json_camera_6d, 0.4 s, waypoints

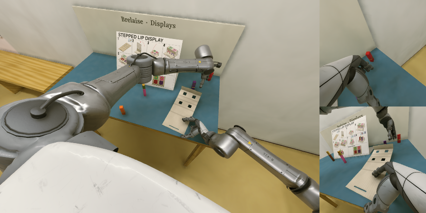R 135 127 684, -73 26 63, 26 -74 62, 89, tips 11 6 134, 26 112 135, 14 110 134, -11 35 73. L 299 -165 812, 6 77 64, -47 58 -67, 104, tips 9 10 133, 25 -110 136, 7 -112 136, -11 -113 131. Base. Camera 648, 0 -59 -81
{"right": {"position": [0.135, 0.127, 0.684], "rotation": [-0.627, -0.616, -0.478, 0.260, -0.743, 0.616], "gripper": 0.089, "thumb": [0.011, 0.006, 0.134], "index": [0.026, 0.112, 0.135], "middle": [0.014, 0.110, 0.134], "ring": [-0.011, 0.035, 0.073]}, "left": {"position": [0.299, -0.165, 0.812], "rotation": [0.883, 0.259, -0.392, -0.467, 0.582, -0.666], "gripper": 0.104, "thumb": [0.009, 0.010, 0.133], "index": [0.025, -0.110, 0.136], "middle": [0.007, -0.112, 0.136], "ring": [-0.011, -0.113, 0.131]}, "base": [0.000, 0.000, 0.000]}

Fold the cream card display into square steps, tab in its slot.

{"right": {"position": [0.135, 0.133, 0.692], "rotation": [-0.625, -0.634, -0.455, 0.260, -0.719, 0.645], "gripper": 0.091, "thumb": [0.011, 0.006, 0.134], "index": [0.025, 0.112, 0.135], "middle": [0.007, 0.113, 0.135], "ring": [-0.010, 0.035, 0.073]}, "left": {"position": [0.303, -0.123, 0.847], "rotation": [0.856, 0.350, -0.382, -0.517, 0.614, -0.597], "gripper": 0.104, "thumb": [0.009, 0.010, 0.133], "index": [0.025, -0.112, 0.135], "middle": [0.007, -0.112, 0.136], "ring": [-0.011, -0.113, 0.131]}, "base": [0.000, 0.000, 0.000]}
